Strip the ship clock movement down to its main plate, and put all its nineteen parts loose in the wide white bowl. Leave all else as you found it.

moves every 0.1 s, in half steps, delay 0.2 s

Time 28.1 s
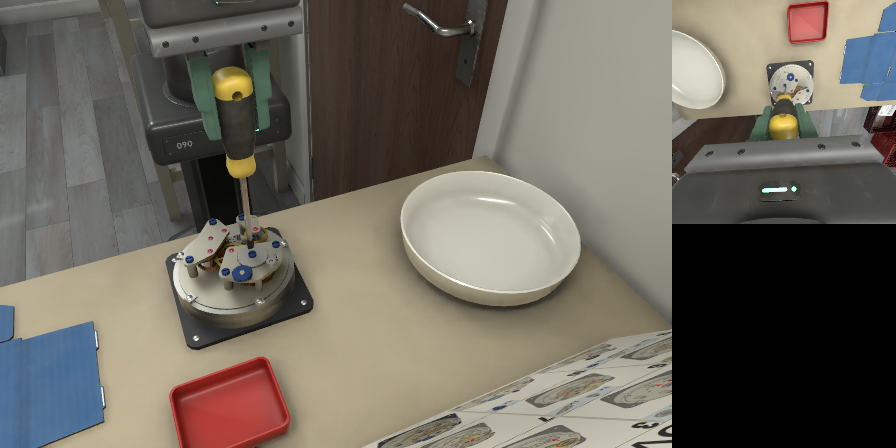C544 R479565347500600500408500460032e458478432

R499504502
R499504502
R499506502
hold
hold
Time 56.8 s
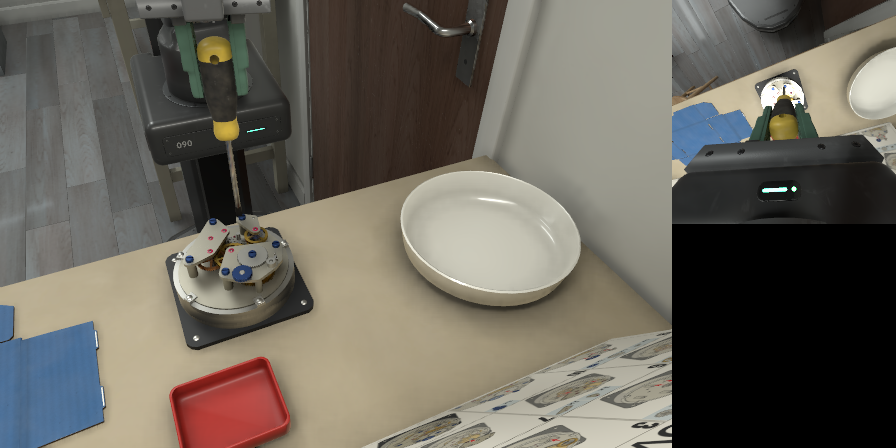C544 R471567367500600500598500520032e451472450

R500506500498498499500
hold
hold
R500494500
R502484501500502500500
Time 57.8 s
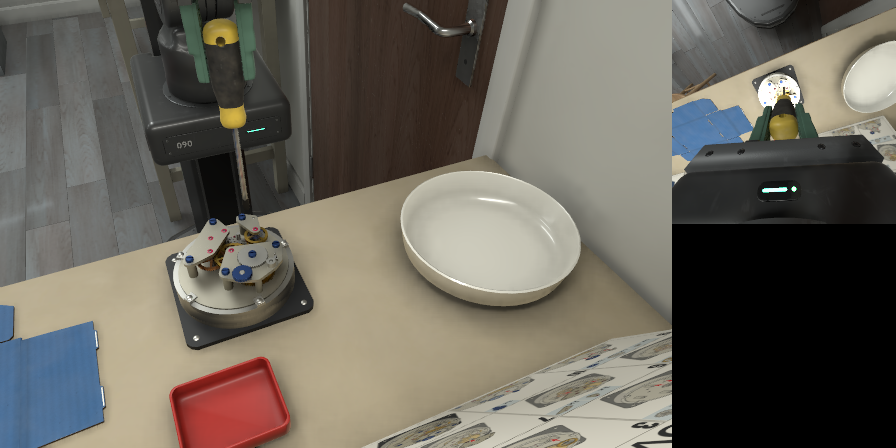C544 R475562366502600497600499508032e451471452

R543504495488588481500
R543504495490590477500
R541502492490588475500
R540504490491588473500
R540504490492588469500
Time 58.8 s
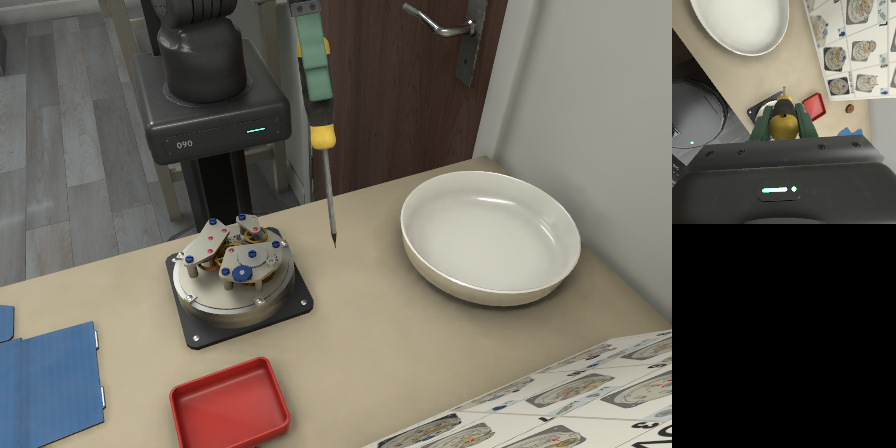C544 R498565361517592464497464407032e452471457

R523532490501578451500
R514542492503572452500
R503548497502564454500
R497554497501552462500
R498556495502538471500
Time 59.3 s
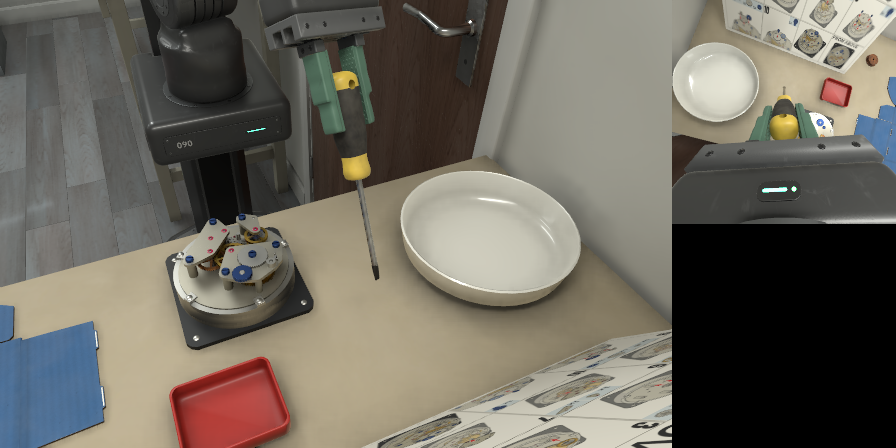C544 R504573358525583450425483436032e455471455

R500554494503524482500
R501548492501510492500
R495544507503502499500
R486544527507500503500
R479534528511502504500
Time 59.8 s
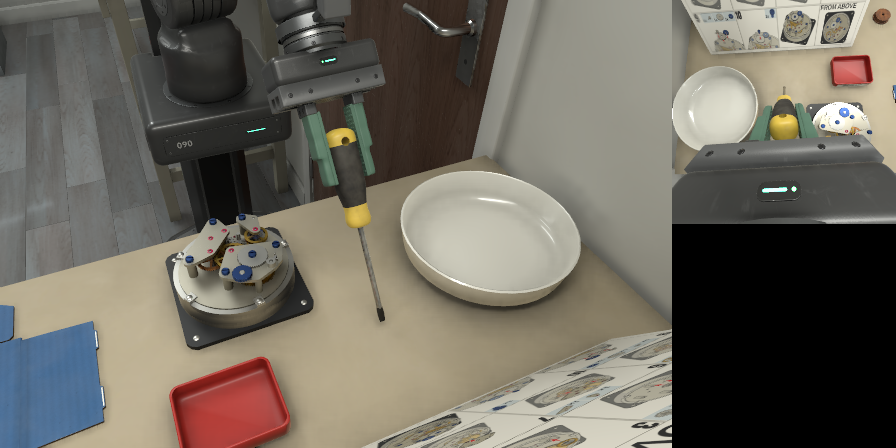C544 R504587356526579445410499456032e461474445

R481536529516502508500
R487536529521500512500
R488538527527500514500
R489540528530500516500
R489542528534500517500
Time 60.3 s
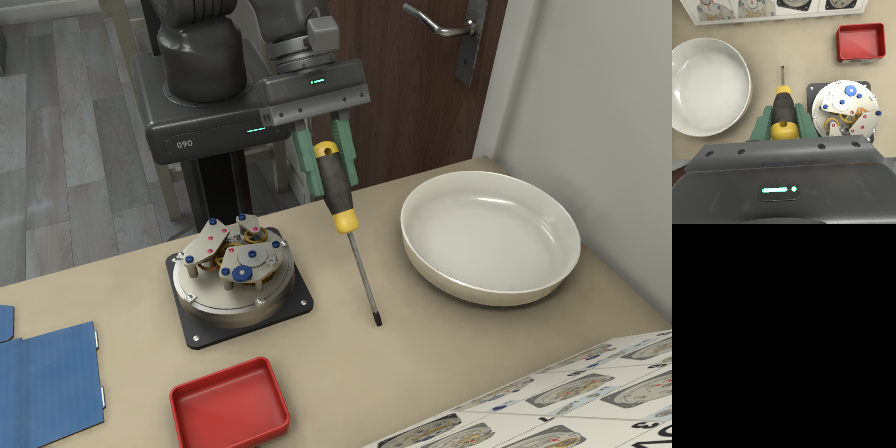C544 R500595363522586455410500456032e463475444

R489540528534500517500
R491538524533500515500
R492536522531500514500
R493536519527500512500
R494534517524498511500
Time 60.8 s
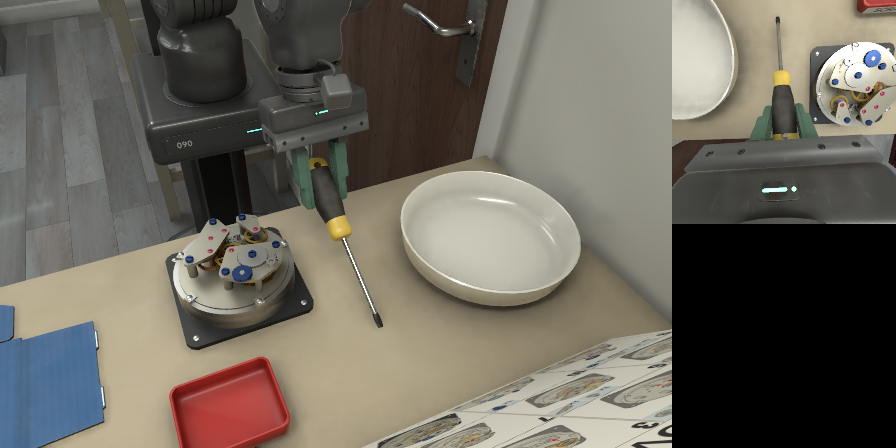C544 R497606370509598480410500457032e468478438

R493532512518498509500
R494530511515500506500
R496528509511500504500
R497526507507500505500
R497526507
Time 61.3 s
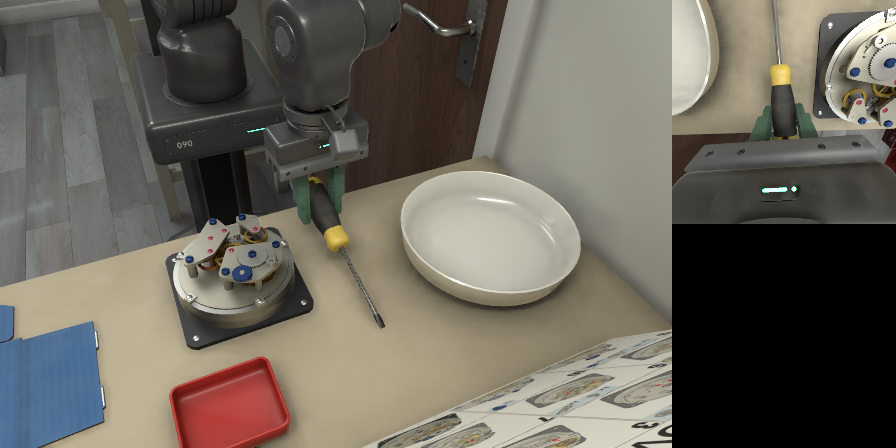C544 R495615373502600497410500456032e473483430

R495524507504500501500
R496518505
R499512504
R499506504
hold
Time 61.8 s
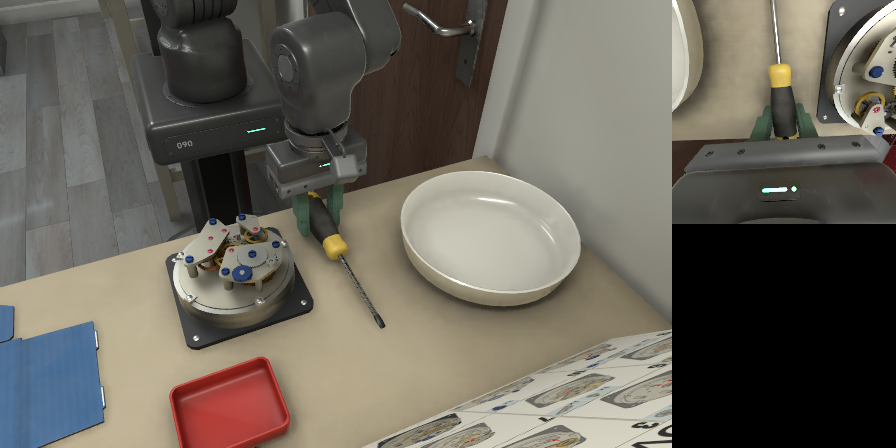C544 R495621375500600499410500456032e476486425

hold
R499500502502500501516
hold
hold
hold
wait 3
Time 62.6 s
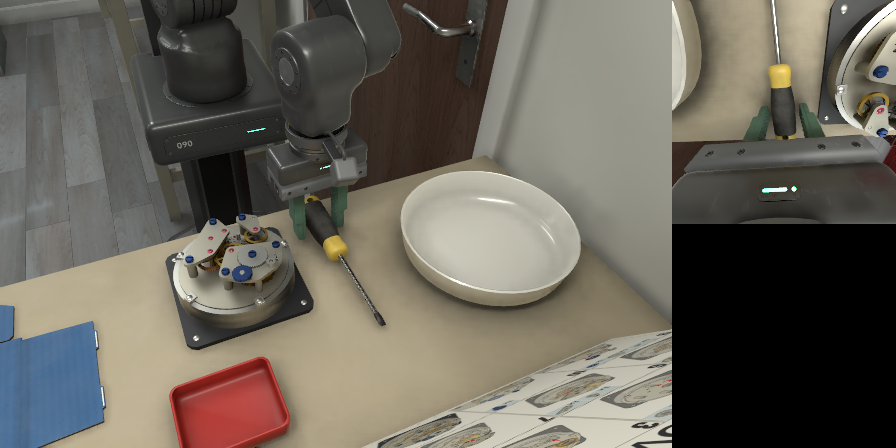C544 R495621375500600500410500456048e477487425

hold
hold
hold
R497486501
R497470501500500500470
R499450502500502500500
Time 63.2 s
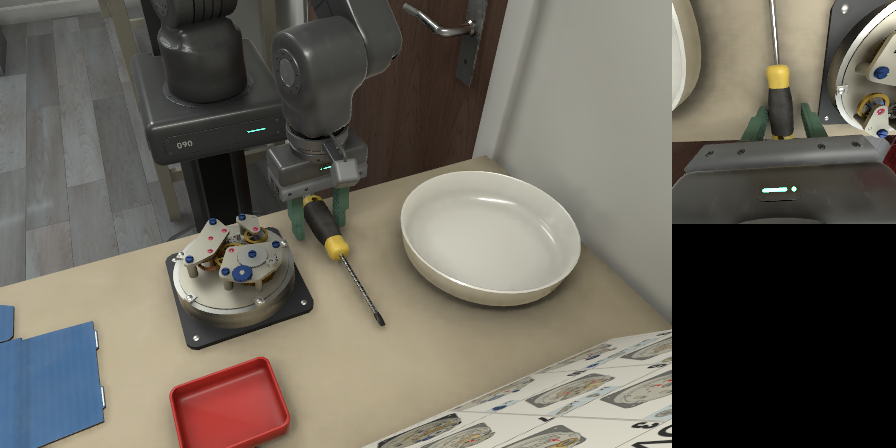C544 R495621375500600500410500456048e477487425

R498436499500510500500
R489424479500532500500
R477424453500554500500
R466448425500566500500
R459478405500572500500
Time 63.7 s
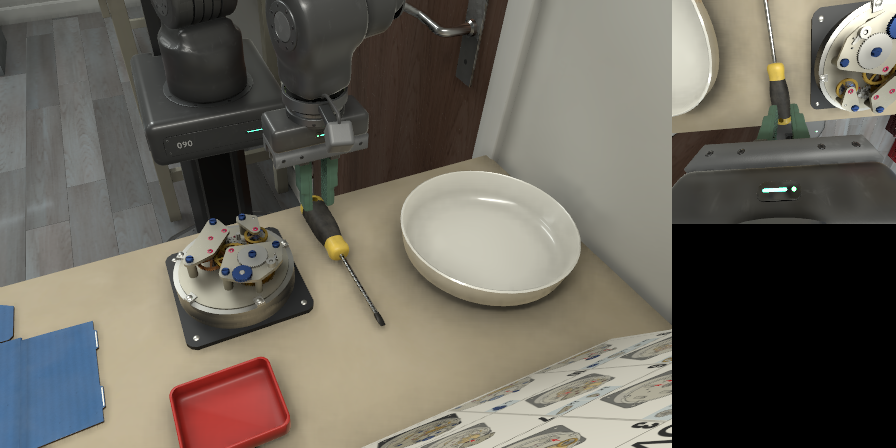C544 R494607373500600500406500466018e471481432

R460500408500572500500
R467508423500570500500
R477514448500554500500
R484516468500534500500
R492510486497516501500
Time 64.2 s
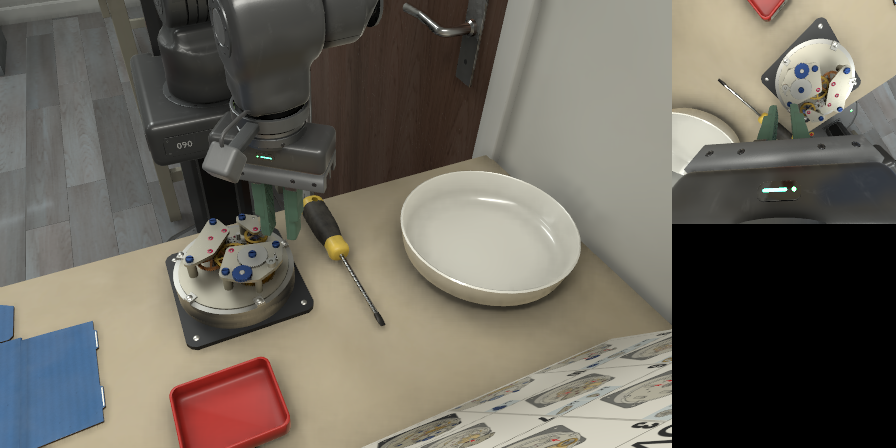C544 R485601351500600500405500530018e467485421

hold
hold
hold
R499506502
R499512502
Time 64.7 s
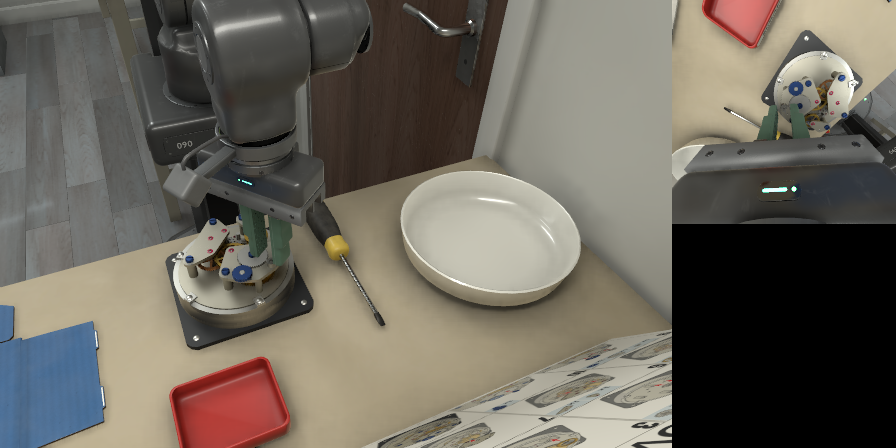C544 R483604346500600500411500545018e467488417

R502514501
R502510501
R499506502
hold
hold
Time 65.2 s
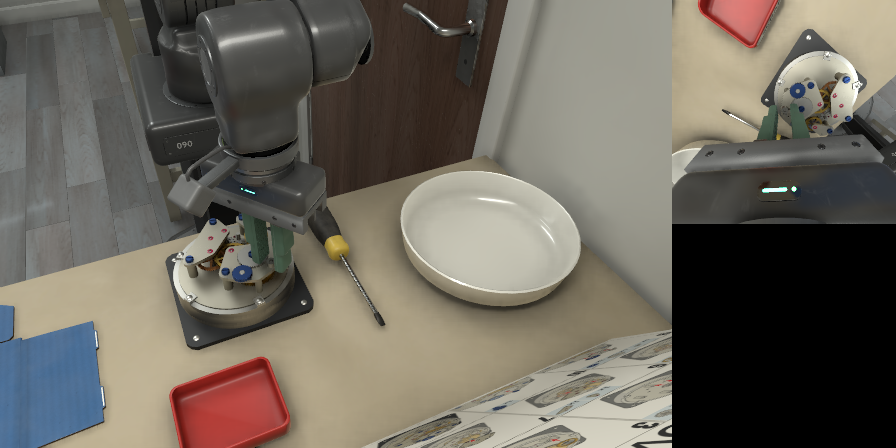C544 R483607346500600500411500545018e468489416

R499498502500500500482
hold
hold
hold
hold
hold
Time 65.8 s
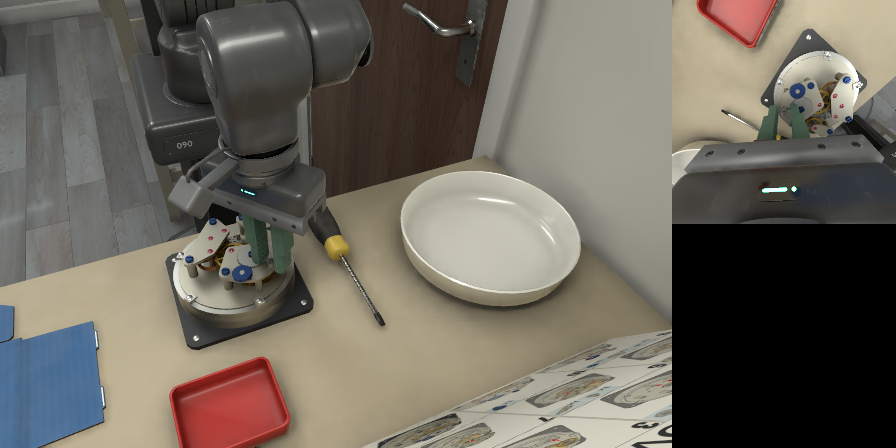C544 R483607346500600500411500545013e468489416

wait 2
R499488502
R503476503
R521468512
R545470523
R571480538
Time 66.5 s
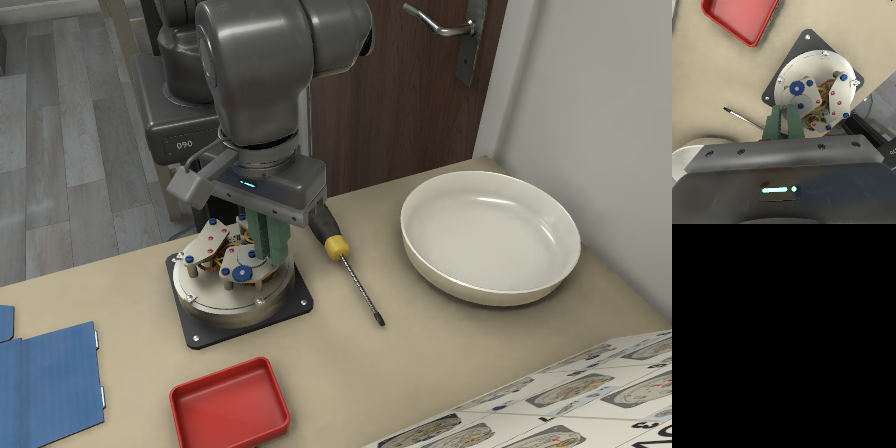C544 R484604347500600500411500545009e467488417

R592490550
R608494558
R616498561501500498500
R618498562
R616502561
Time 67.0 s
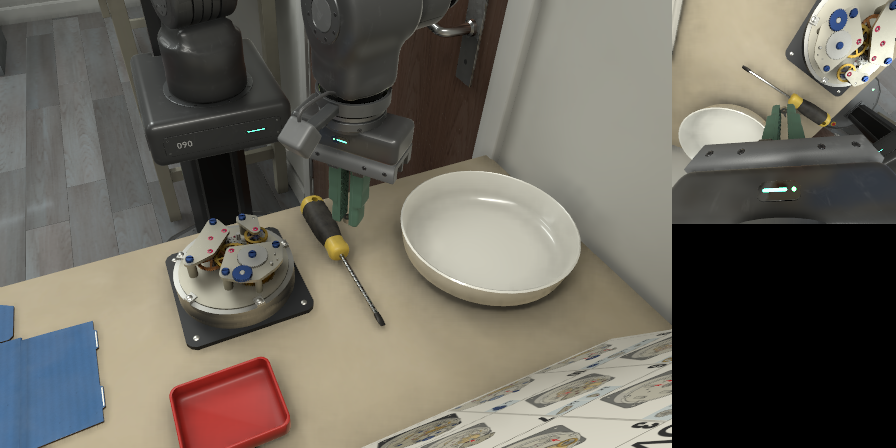C544 R507600358499600500411500545009e475486425

R608516558
R597536549
R561558532
R524572516
R503564503
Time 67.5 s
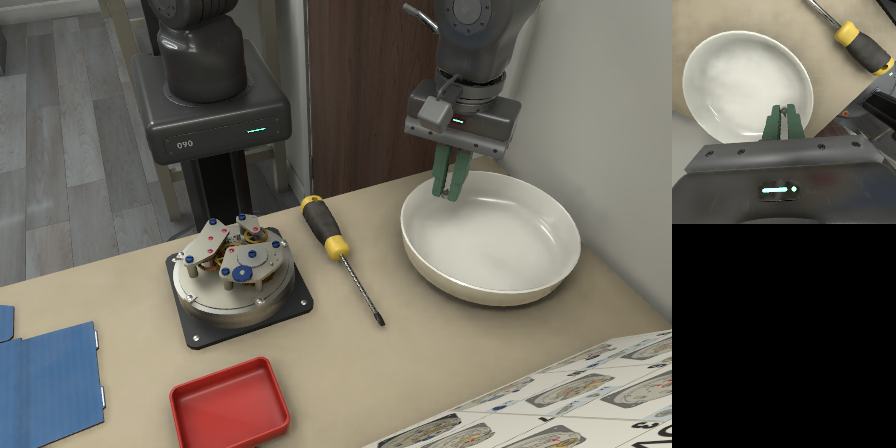C544 R536606373499600500411500545009e489490431

R497544501
R497528501
R497518501
R497508501
hold
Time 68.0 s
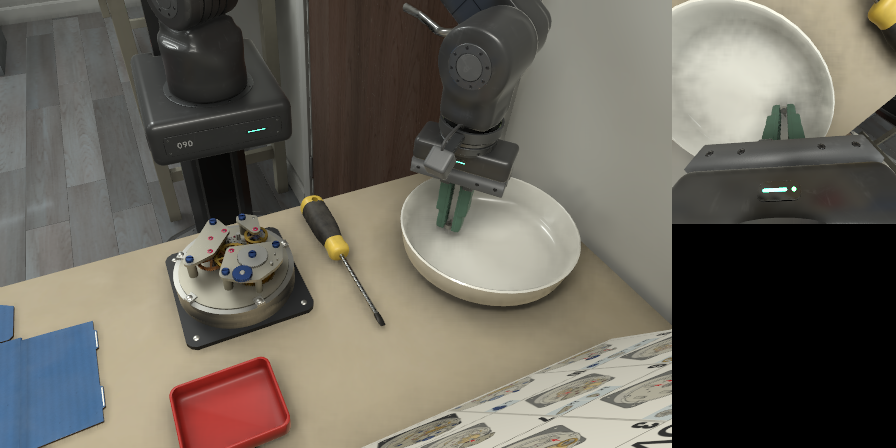C544 R538619374500600500411500545009e497496427

hold
R497498501500500500510
R497498501500500500506
hold
hold
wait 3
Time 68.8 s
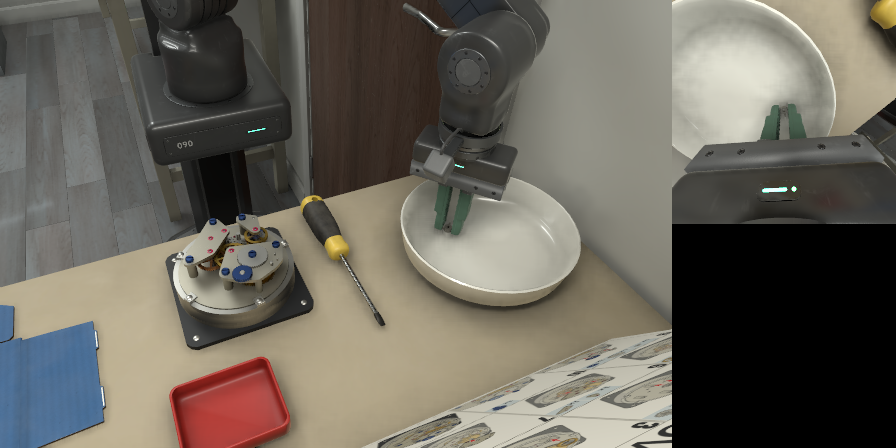C544 R538620374500600500411500545015e497497427

hold
R497486501
R497472501500500500514
R497452501
R494438498500496500500
R475428488500488500500
R448430474500478500500
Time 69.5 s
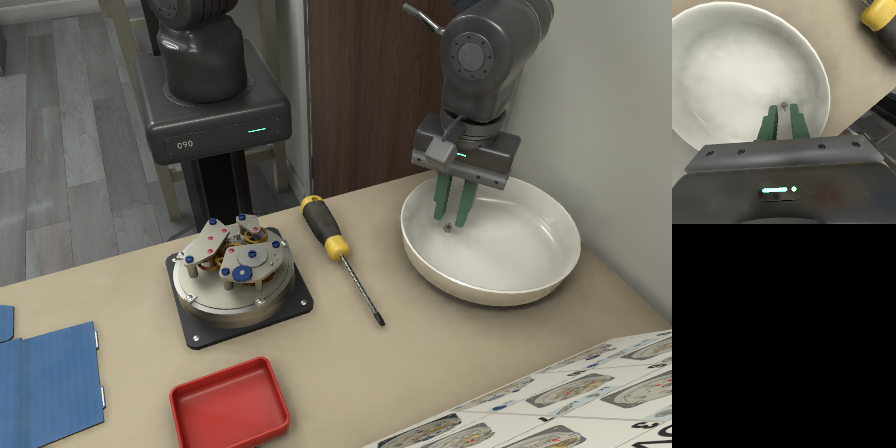C544 R538614374500600500411500545028e495494429

R419454459500470500500
R401482450500466500500
R395496445500462500500
R393498445500462500500
R392498446500462500500
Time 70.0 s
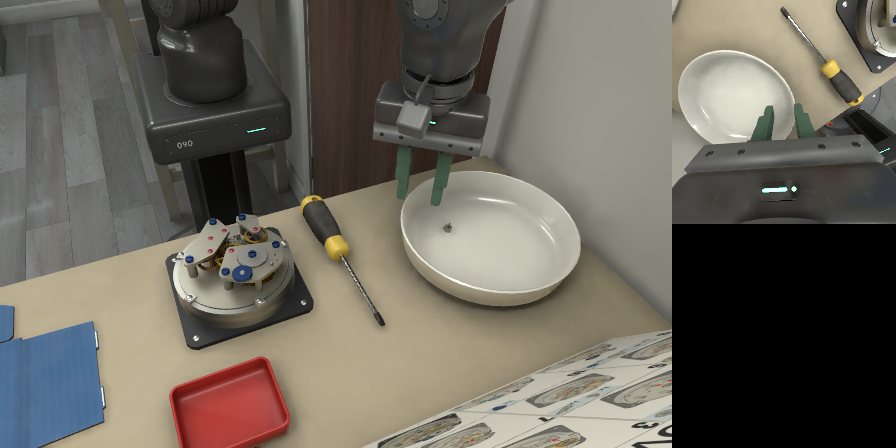C544 R522601365500600500403500525029e483487429

R392498446499462502500
R394498447499462502500
R399500449499462502500
R413502454498464499500
R429506462498466499500
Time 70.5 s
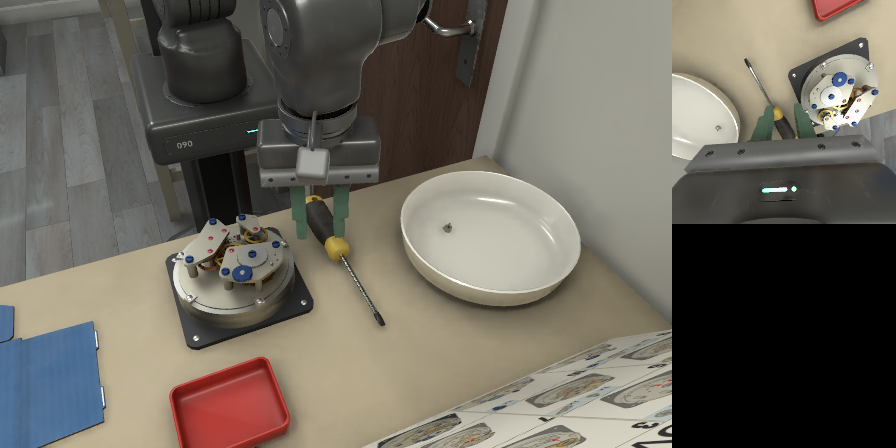C544 R493601350500600500401500489029e471487421

R450512475499476502500
R469518486499486502500
R487512495
hold
hold
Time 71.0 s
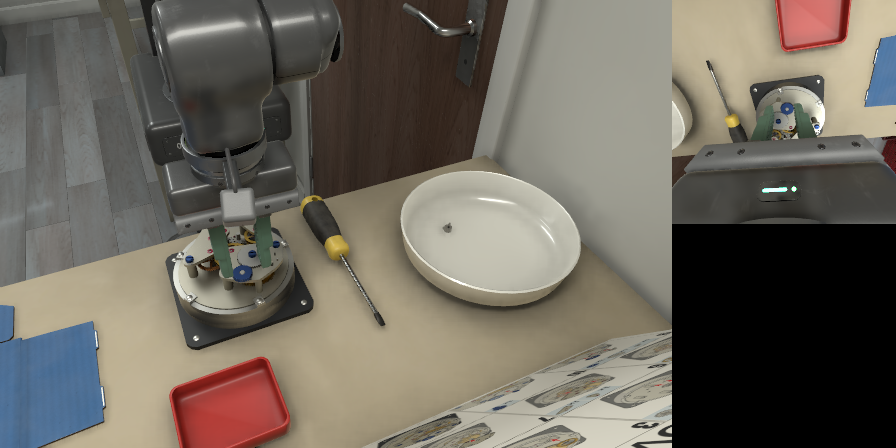C544 R477603341500600500407501464029e464489414

hold
hold
hold
R501498503
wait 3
R499508502
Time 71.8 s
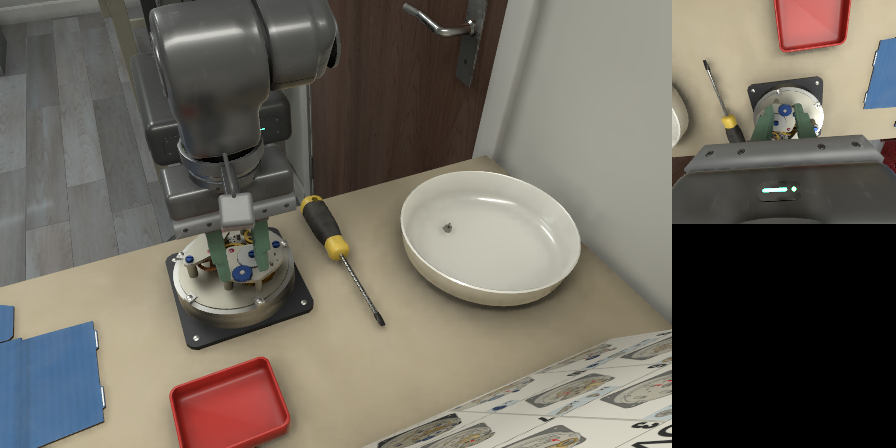C544 R476604341500600500407500464029e464489414

R499518502
R499520502
R499514502
hold
hold
R499502502500500500471
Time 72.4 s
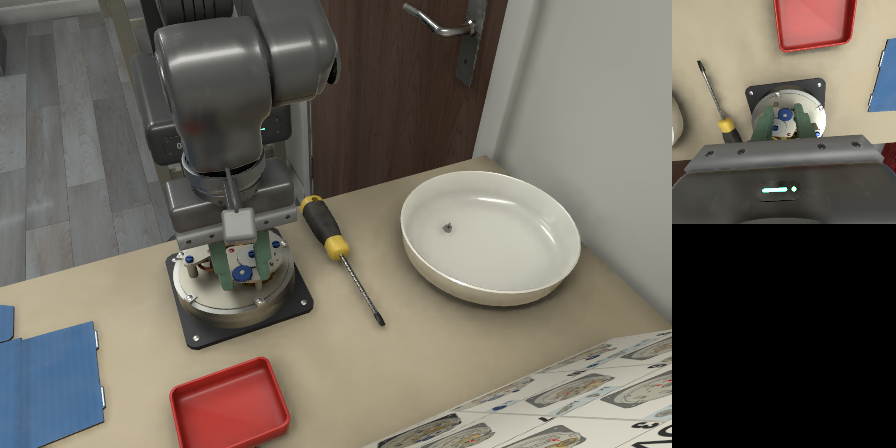C544 R476608341500600500407500464029e465491412

hold
hold
hold
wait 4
R499492502
R503480503
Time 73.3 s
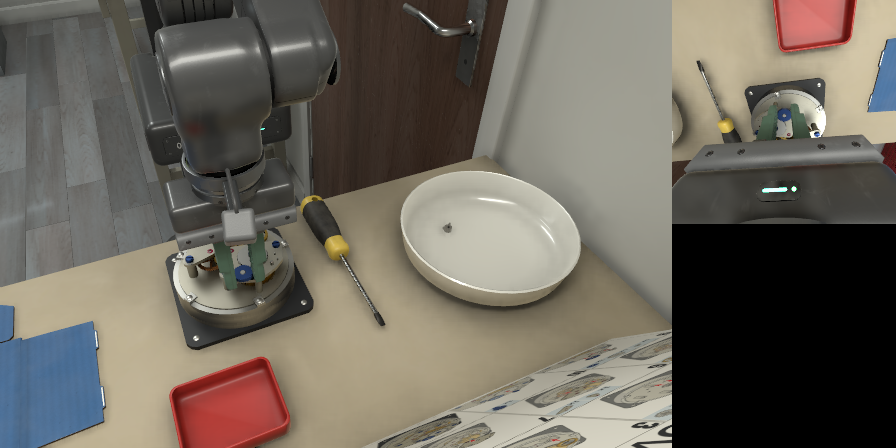C544 R476608341500600500407500464019e465491412

R518468504
R538466508
R567476515
R591488519
R609494522
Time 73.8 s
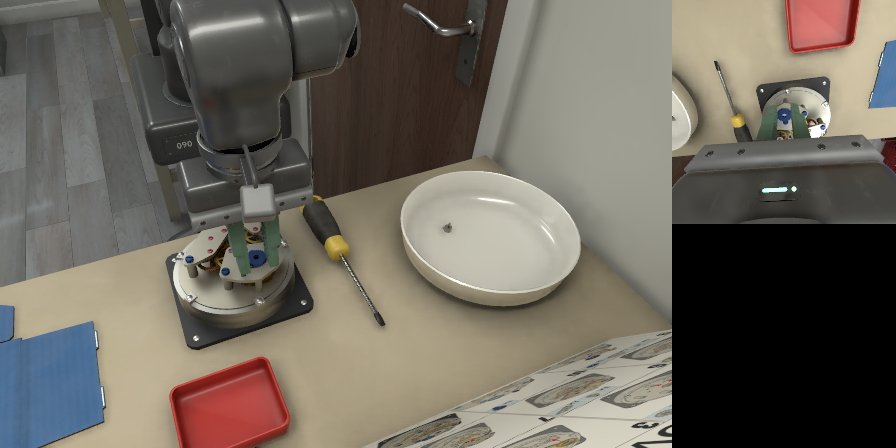C544 R482602342500600500407500464019e466489415

R617498523
R619498524
R619498524
R619500526
R620500526
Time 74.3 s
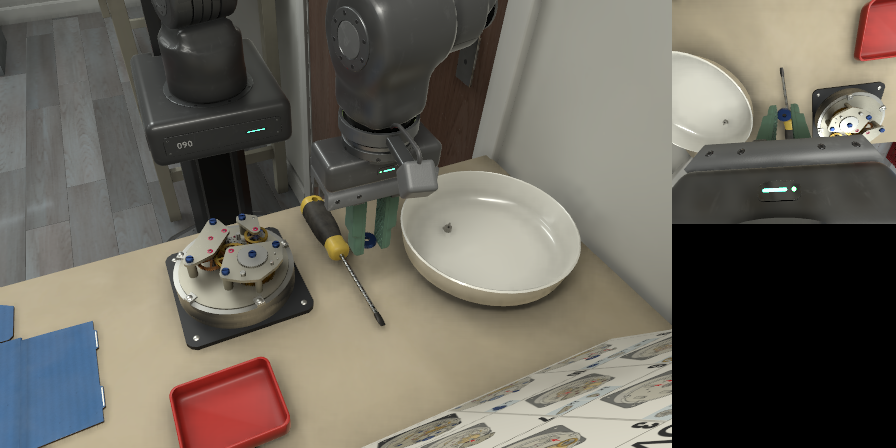C544 R512601348500600500407500464019e479491418

R621500524
R617502523
R604524520
R585548517
R548564509
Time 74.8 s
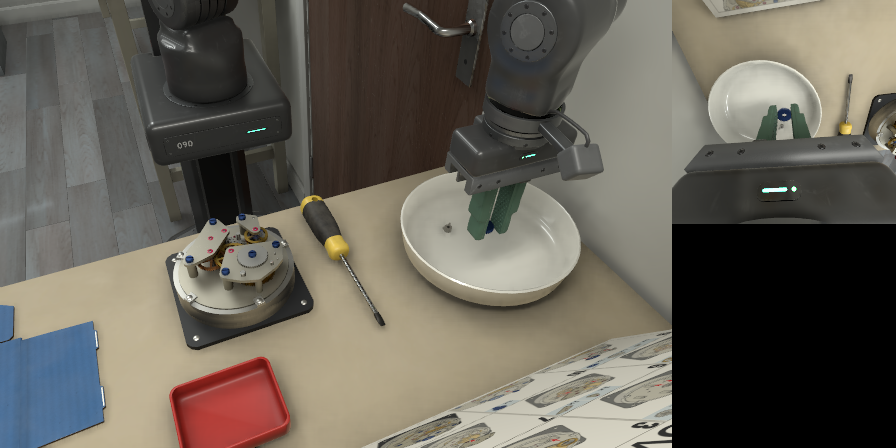C544 R545602354500600500407500464019e495499421

R516566504
R499552502
R497536503
R496522500
R496516500
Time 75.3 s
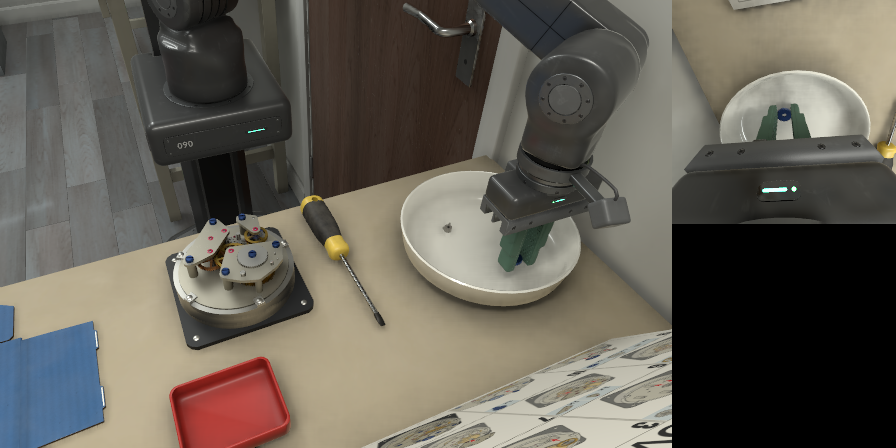C544 R554617356500600500407500464019e505510418

R497508501
hold
hold
hold
hold
hold
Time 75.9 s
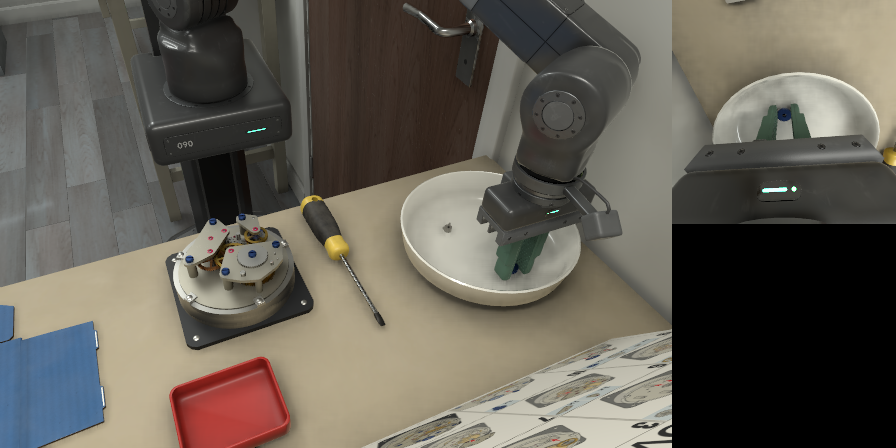C544 R554621356500600500407500464019e506511417

R496498500
hold
R496496500
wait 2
R498500499500500500510
R498500499500500500507
R497498501
